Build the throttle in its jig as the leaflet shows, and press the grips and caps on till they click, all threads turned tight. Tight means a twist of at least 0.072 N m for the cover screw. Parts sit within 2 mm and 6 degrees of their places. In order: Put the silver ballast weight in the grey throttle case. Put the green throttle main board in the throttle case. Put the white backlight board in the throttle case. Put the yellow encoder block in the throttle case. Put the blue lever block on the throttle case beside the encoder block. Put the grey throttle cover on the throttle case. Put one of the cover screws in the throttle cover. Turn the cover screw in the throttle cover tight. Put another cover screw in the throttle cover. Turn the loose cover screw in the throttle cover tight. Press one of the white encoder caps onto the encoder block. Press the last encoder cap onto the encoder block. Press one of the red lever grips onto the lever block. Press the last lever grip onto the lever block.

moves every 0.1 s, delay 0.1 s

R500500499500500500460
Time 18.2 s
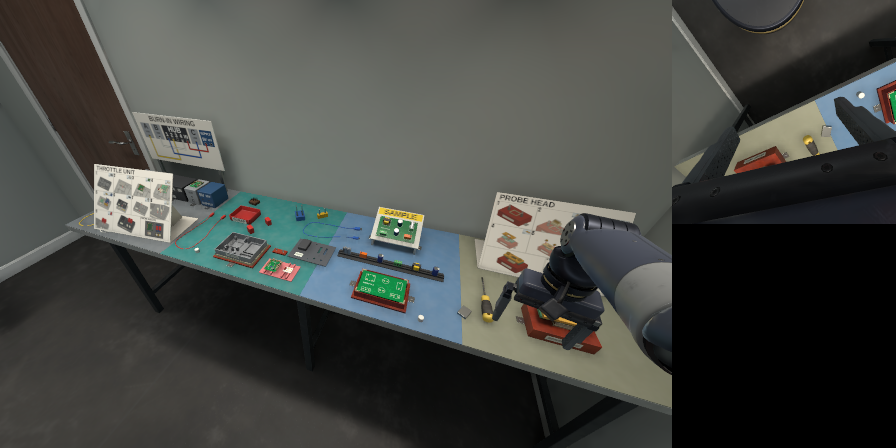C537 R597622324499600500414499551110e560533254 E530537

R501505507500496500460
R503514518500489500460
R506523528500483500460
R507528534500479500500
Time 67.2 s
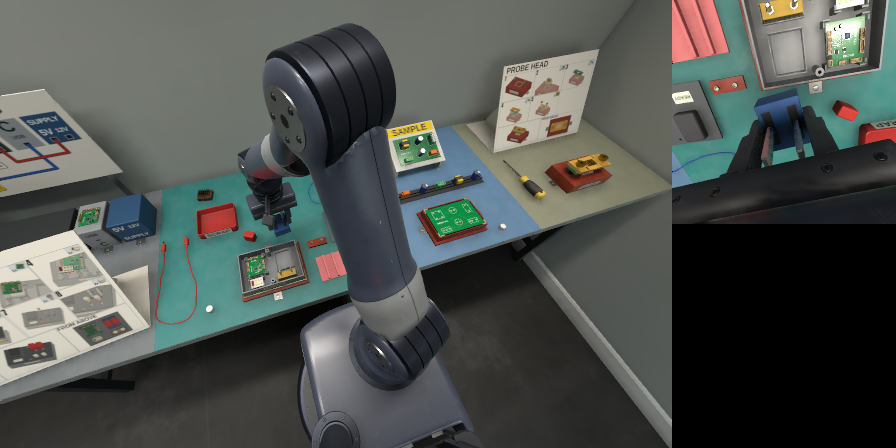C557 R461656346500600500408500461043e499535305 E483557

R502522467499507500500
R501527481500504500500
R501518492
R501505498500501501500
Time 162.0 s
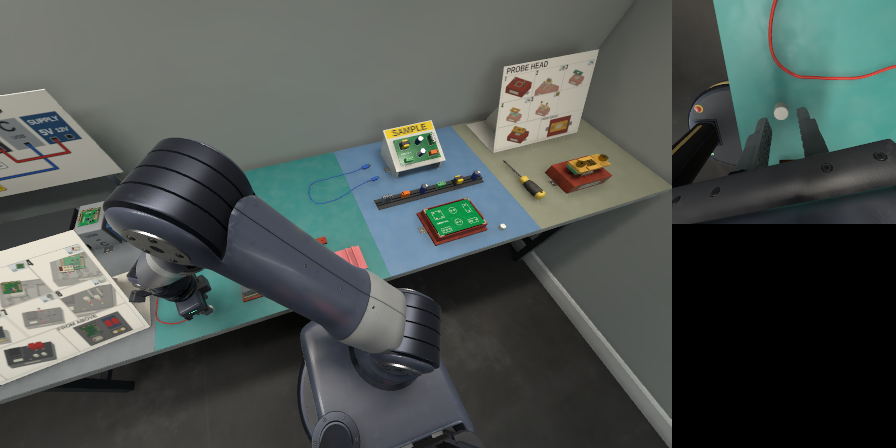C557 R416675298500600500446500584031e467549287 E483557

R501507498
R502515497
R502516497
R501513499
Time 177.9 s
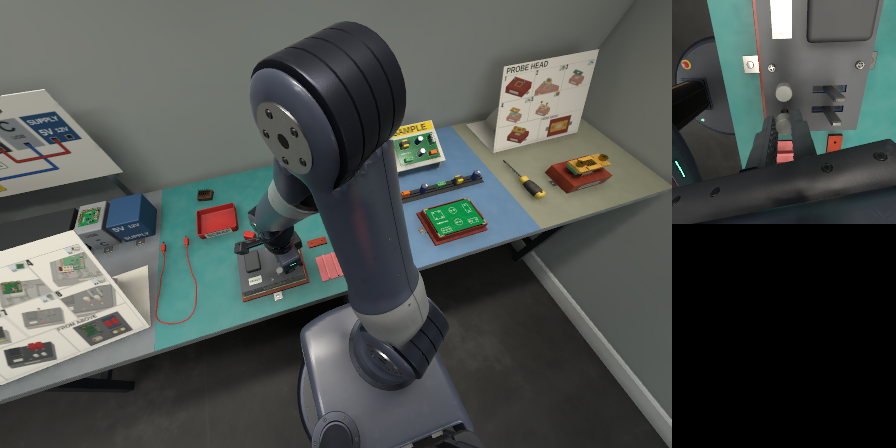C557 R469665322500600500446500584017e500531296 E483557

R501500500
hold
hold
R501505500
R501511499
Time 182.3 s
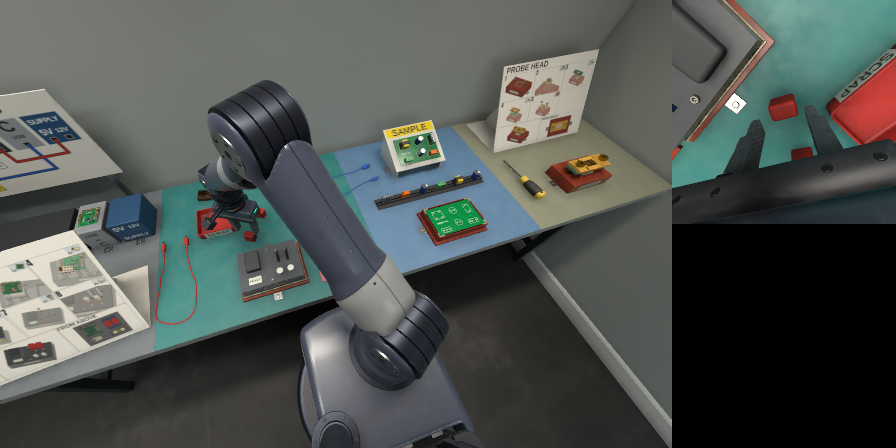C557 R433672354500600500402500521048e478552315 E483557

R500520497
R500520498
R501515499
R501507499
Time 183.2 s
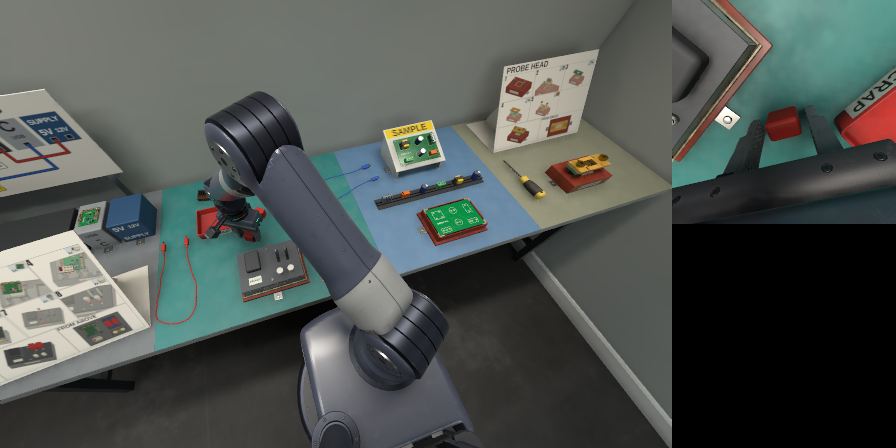C557 R433680353500600499403500523047e475557318 E483557

R502499499500500500462
R501500499
hold
hold
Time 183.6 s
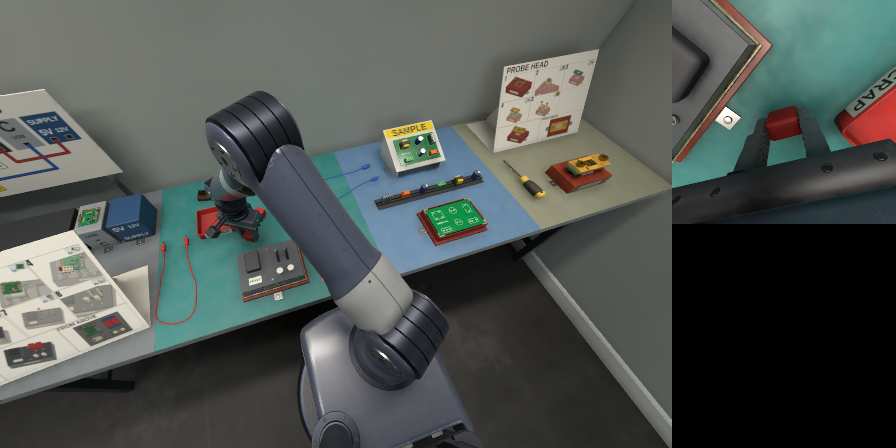C557 R433680353500600500403500523033e475557318 E483557

hold
R501484500
R502467499
R506455496500504500500
R510453492500510500500
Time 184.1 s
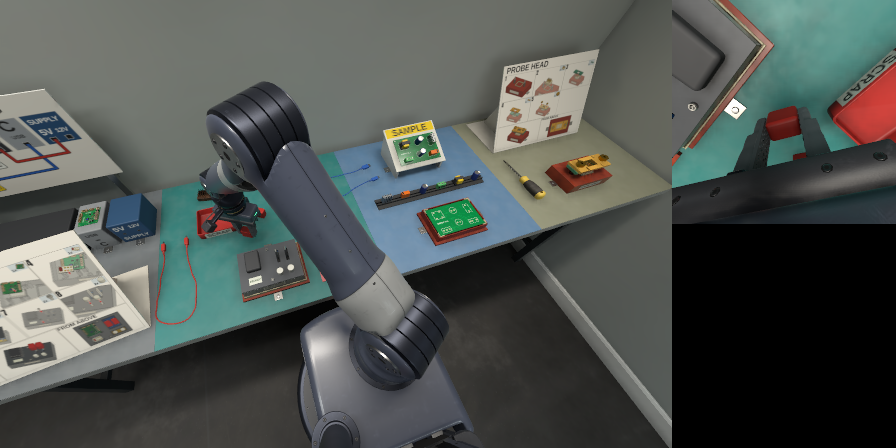C557 R433671353499600500403499524033e478553315 E483557

R519459485500521500500
R528469478500531499500
R532479476500535499500
R532485475500536500500
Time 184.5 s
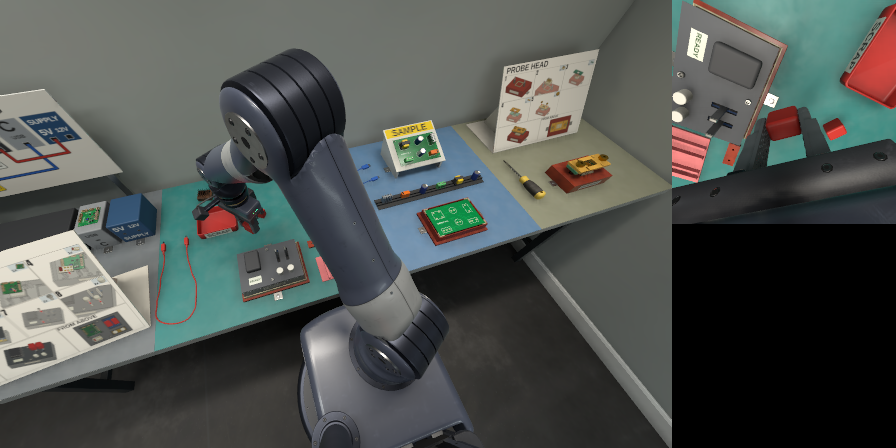C557 R442655346500600500418500557033e489540306 E483557

R532491475499536500500
R531497476499535500500
R525508481500528500500
R517517486500520500500
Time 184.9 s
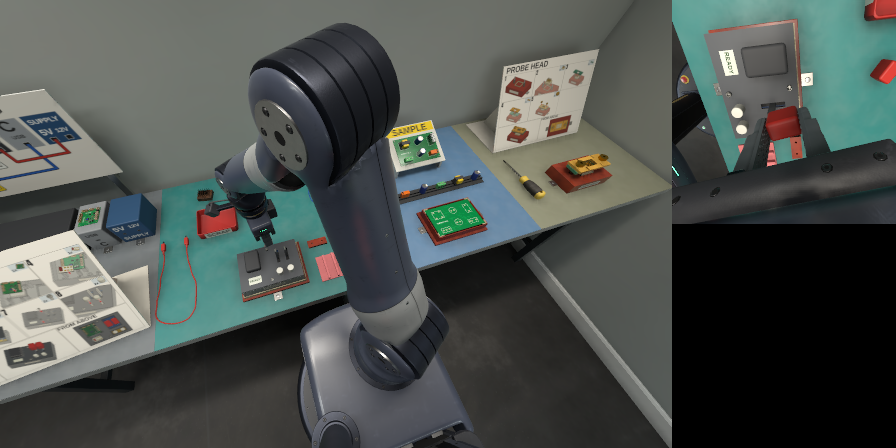C557 R455653335499600500458500591033e499532298 E483557

R509513493500510500500
R503504498
hold
hold
R500506500
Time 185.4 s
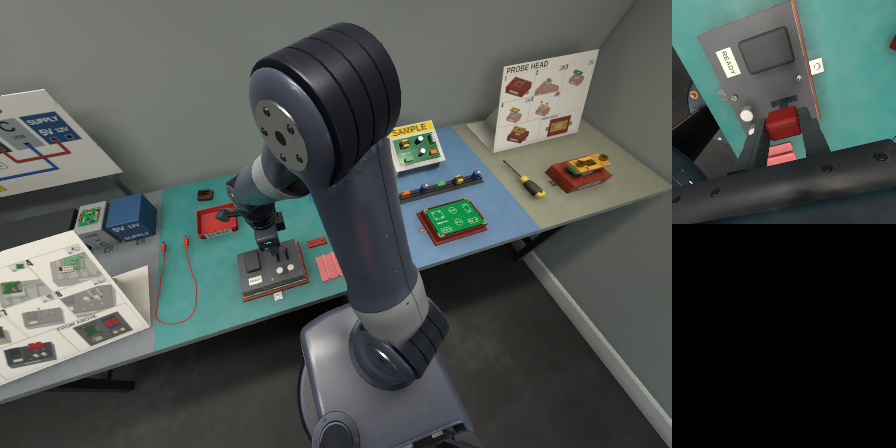C557 R459657333500600500470500595033e499532298 E483557

R500512500
R501513500
R501511500
R501509499
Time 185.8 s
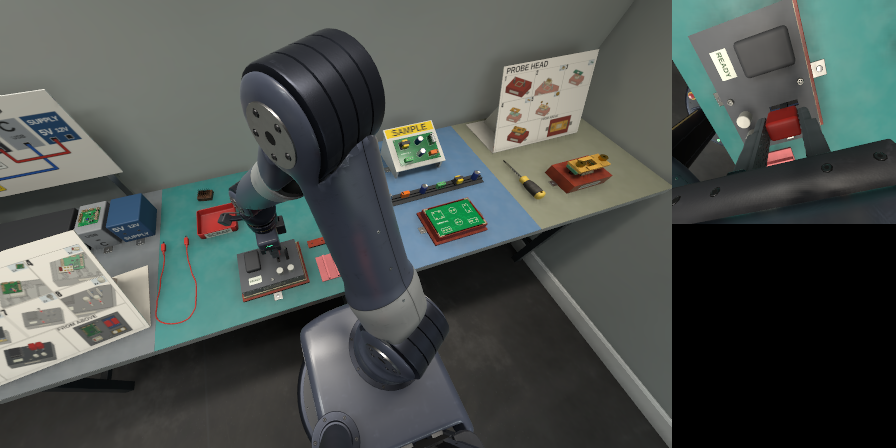C557 R459662333500600500470500595033e496534300 E483557

R501510499
R501510500
R501513500
R501513499
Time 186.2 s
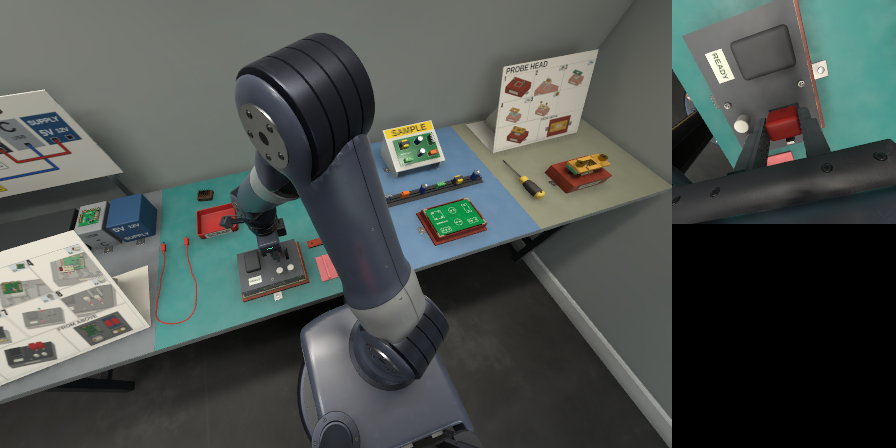C557 R458664333499600500470500595033e494535302 E483557

hold
hold
R502506500
R502502500
R502498500
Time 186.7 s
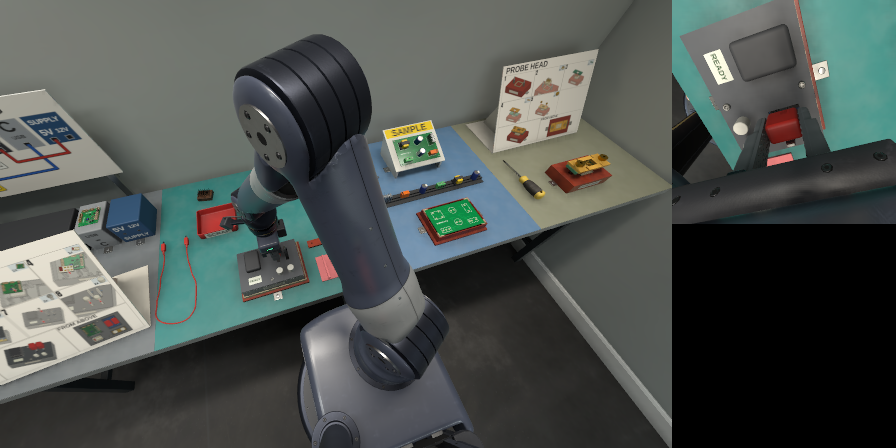C557 R458665333499600500470500595033e494535302 E483557

R502495500
hold
hold
hold
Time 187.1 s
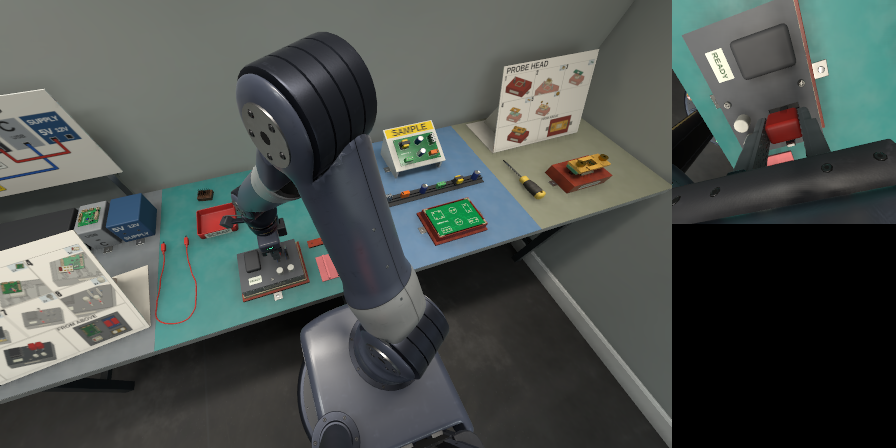C557 R459664333499600500470500595033e495535301 E483557

R501501499
R501504499500500500512
hold
hold
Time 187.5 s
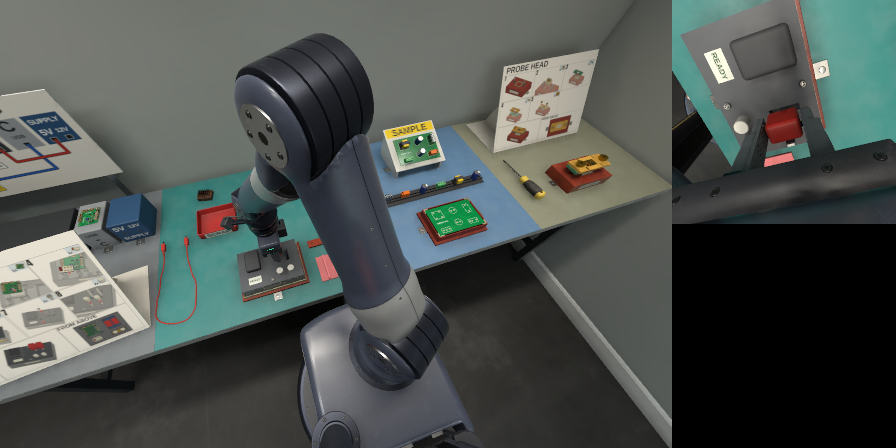C557 R459665332500600500470500595043e494535302 E483557

hold
R501497500
R501485500
R500473502500499500500
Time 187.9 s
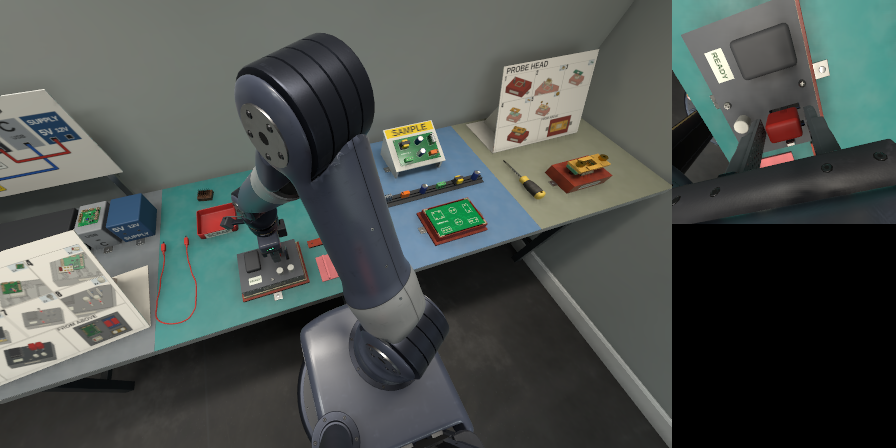C557 R459664332500600500470500595045e495535302 E483557

R495467511500493500503
R490470523500485500500
R485484534500479500500
R481500540500475500500
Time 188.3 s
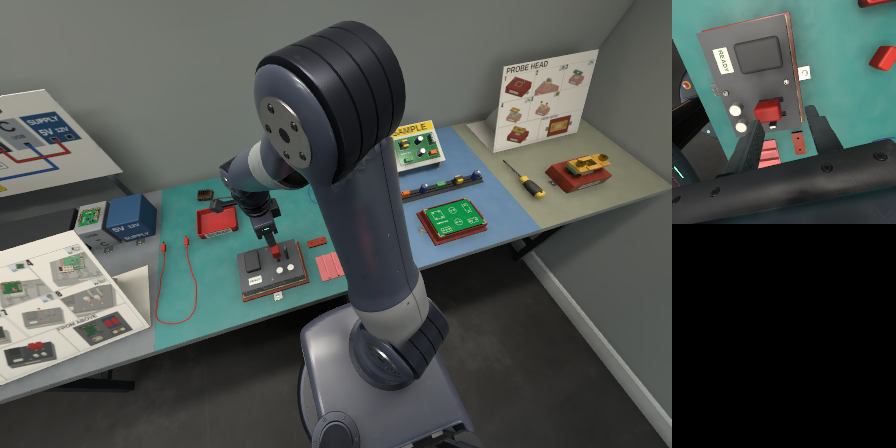C557 R455651340499600500455500589048e500532298 E483557

R480510542500473499500
R480513542500473500500
R481514542500473500500
R482516540500474500500
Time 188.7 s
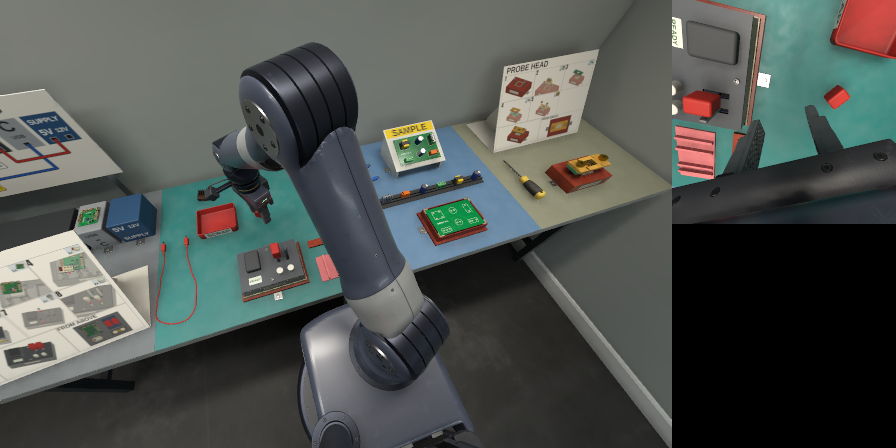C557 R446655358500600499423501564048e492540310 E483557

R483521538501475501500
R484526534501477501500
R489528524501484500500
R494526513500492500500
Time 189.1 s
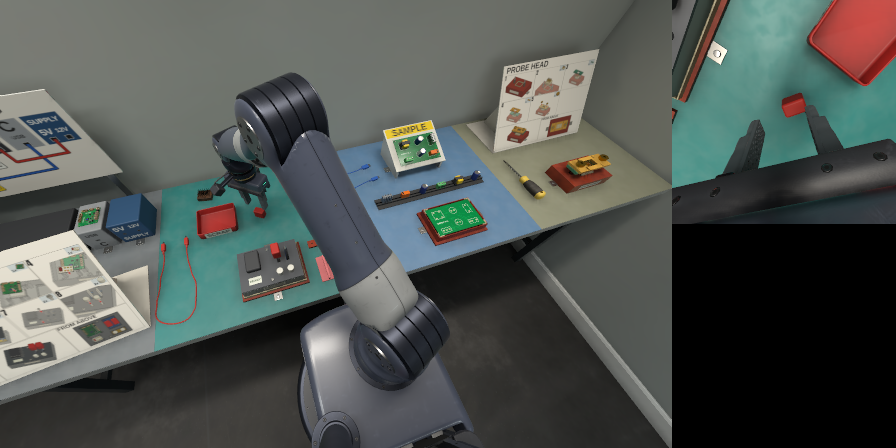C557 R438666374500600499406500533048e484553322 E483557

R498515505500497501500
R500504501501499501500
hold
hold
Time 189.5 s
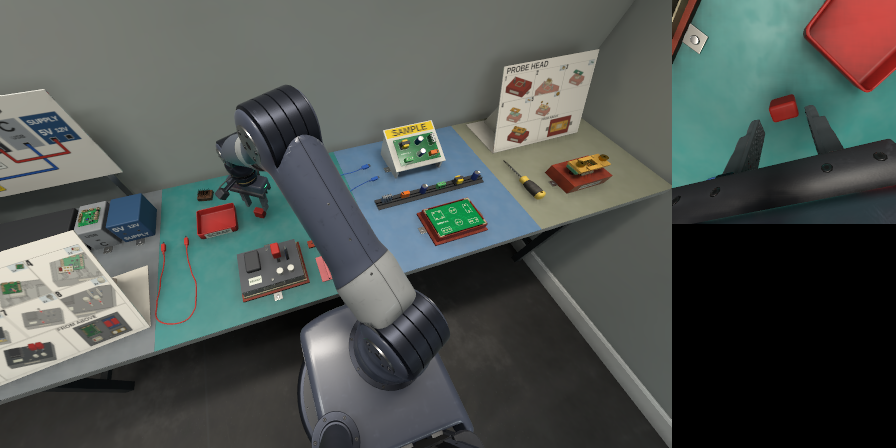C557 R437672376500600500404500528048e481560327 E483557

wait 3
R502498498
hold
R501499499
hold
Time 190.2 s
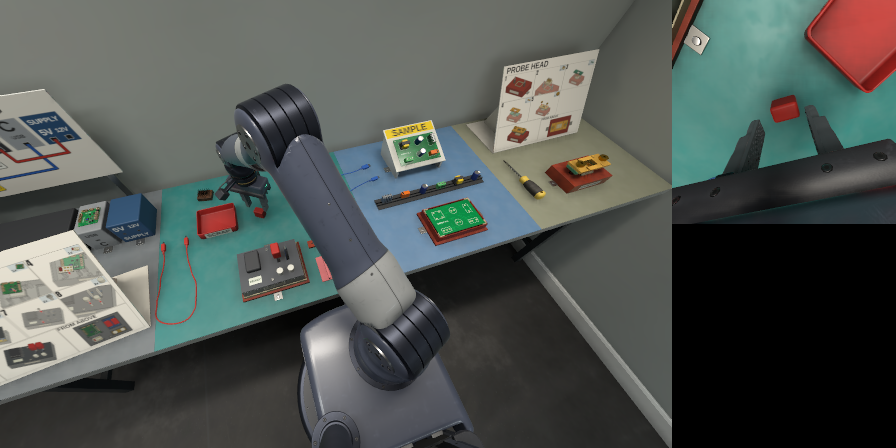C557 R437671376500600500404500529048e481559326 E483557

hold
R501510499
R500521499
R500522499
R501515500
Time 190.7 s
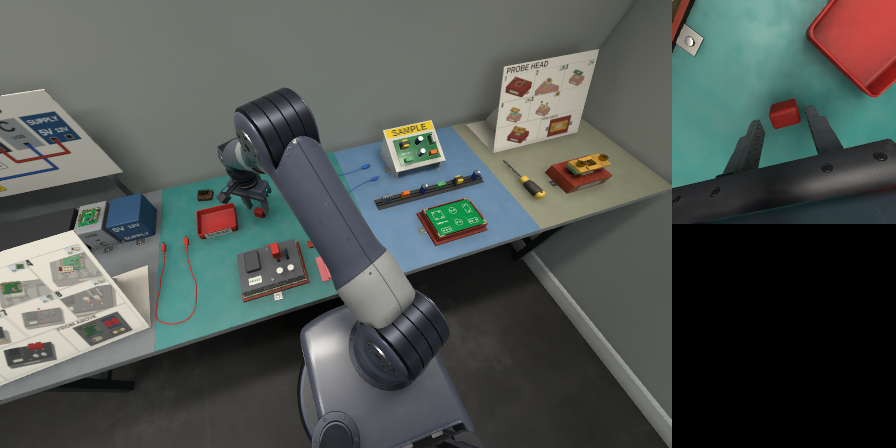C557 R437676376500600500404500529048e480562328 E483557

R502507499
R501501500
hold
R501499499500501500460
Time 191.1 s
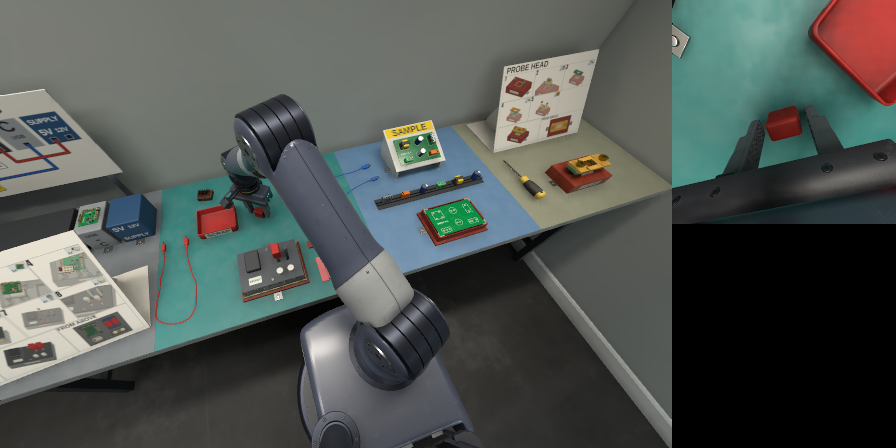C557 R437680376500600500404500529048e479564329 E483557

R501499499500501500460
R501499499500500500460
R501499500500499500460
hold
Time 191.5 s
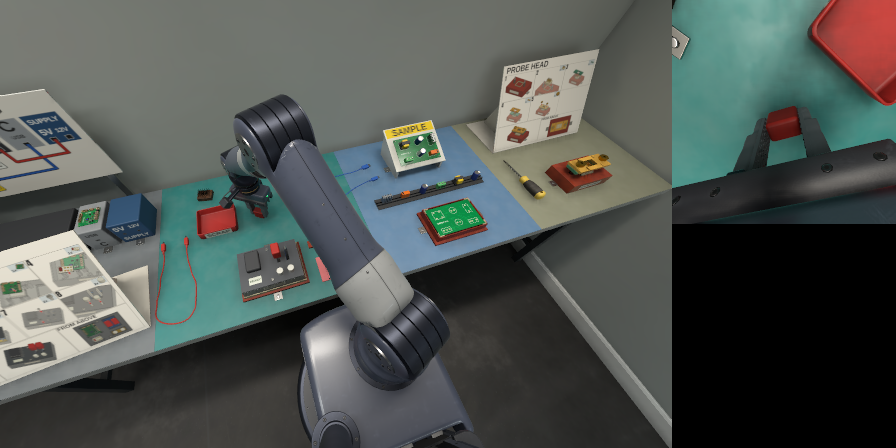C557 R437680376500600500404500529034e479564329 E483557

hold
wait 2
R501483499
R502467498500501500500
R505456494500504500500
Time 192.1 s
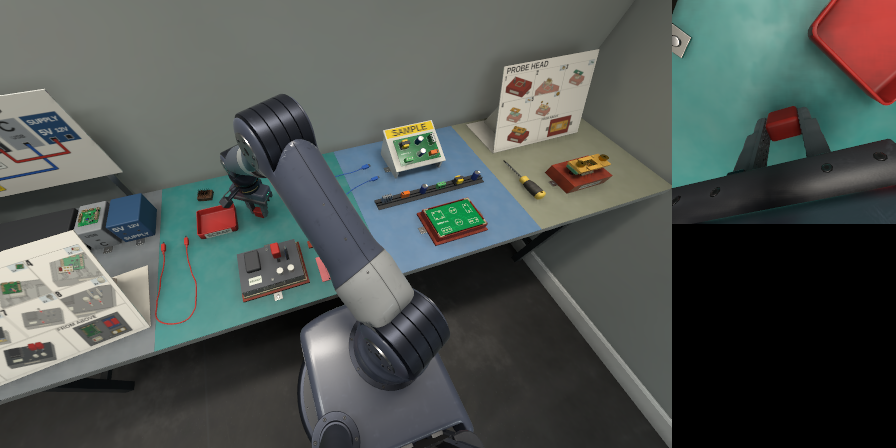C557 R437678376500600500404500529033e479563328 E483557

R508454489500507500500
R515459479500514500500
R522468468500521500500
R526477462500525500500
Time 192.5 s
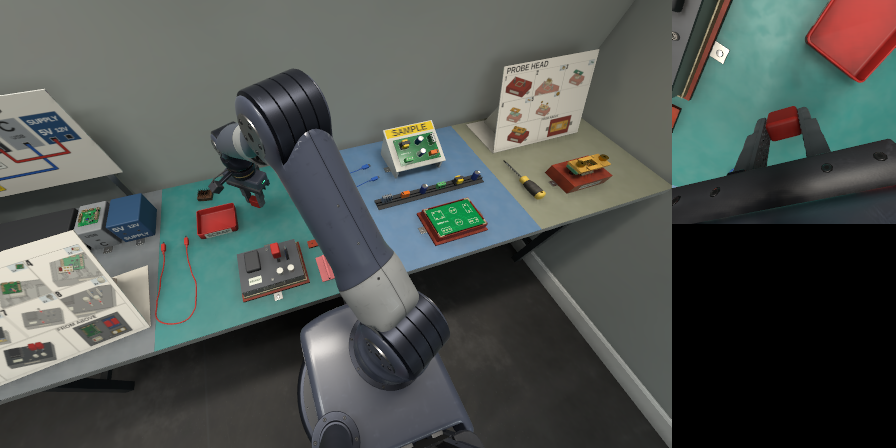C557 R440659371500600500409500540033e486550320 E483557

R528483459499527500500
R528486458499527500500
R528487458500527500500
R529491457500528500500
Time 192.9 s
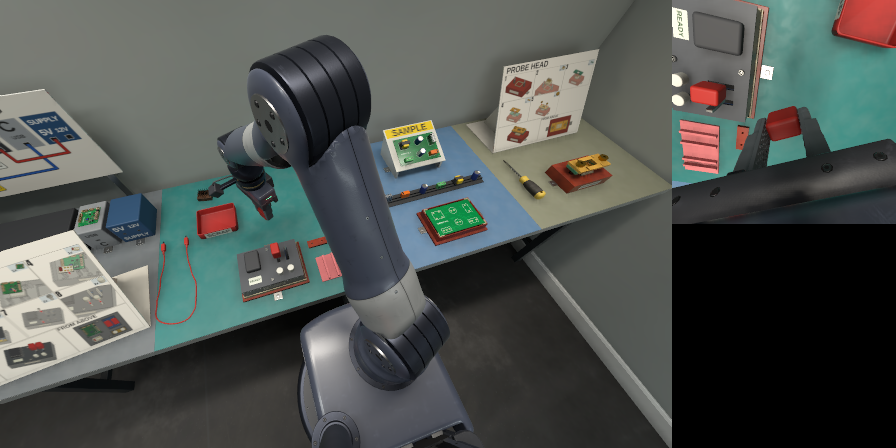C557 R452651354499600500431500573033e496537307 E483557

R528497459499528500500
R522508468499521500500
R515517479499514500500
R507513490500507500500
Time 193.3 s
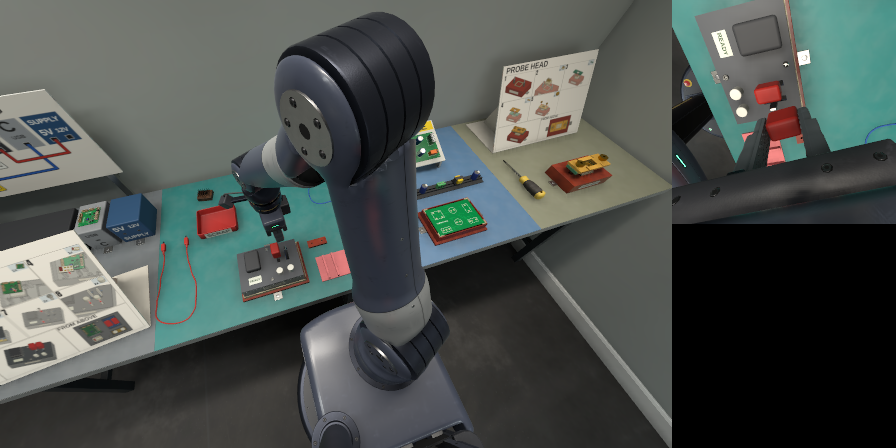C557 R463650337499600500464500593033e504530296 E483557

R502504497500502500500
hold
hold
hold
hold
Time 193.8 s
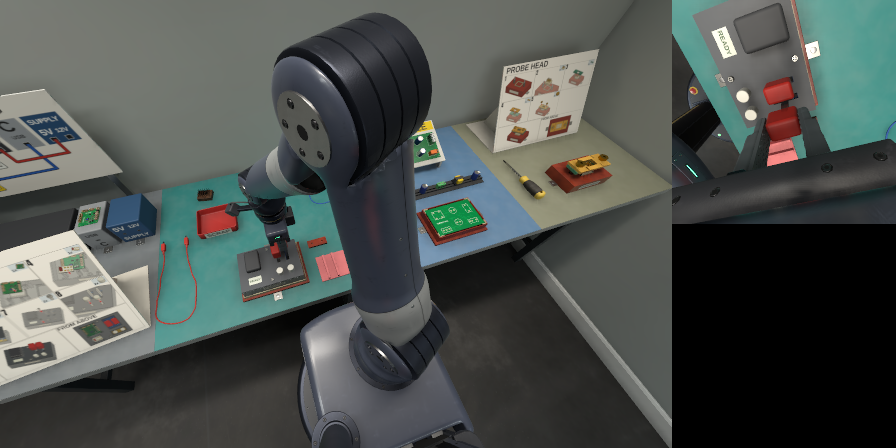C557 R465654334499600500470500595033e504530296 E483557

R501500501
hold
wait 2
R500506500
R500511500
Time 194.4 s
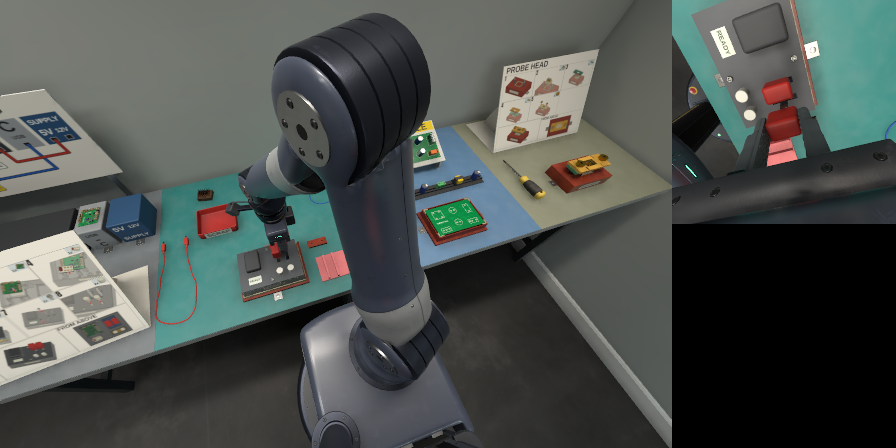C557 R465654335499600500470500595033e504530297 E483557

R501512500
R501509500
R501509500
R501509500
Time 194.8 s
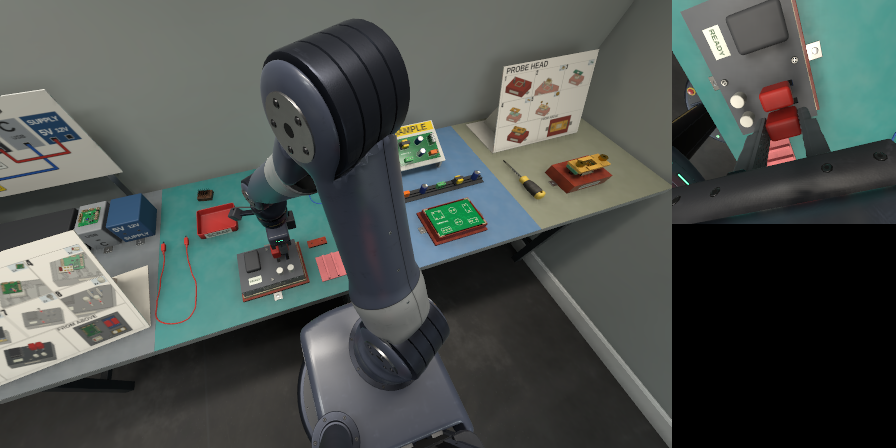C557 R465659335499600500470500595033e501532299 E483557

R501508500
R501509500
R501509499
R501509499
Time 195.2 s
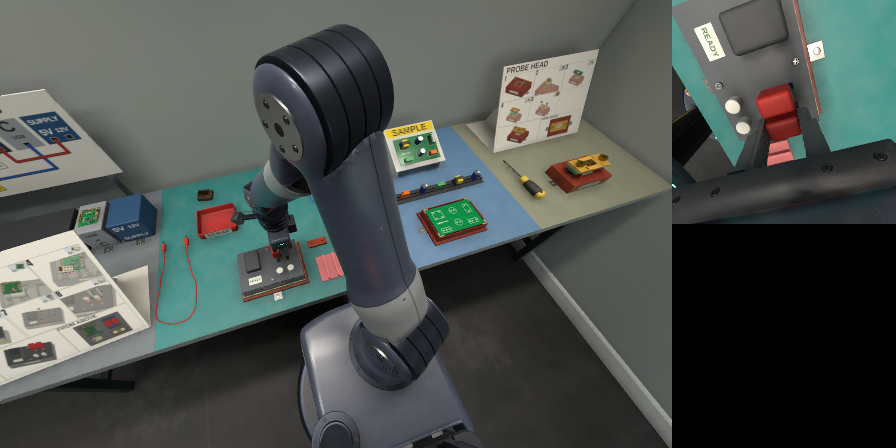C557 R465664335500600500470500595033e498534302 E483557

R501510500
R501513500
R501514500
hold
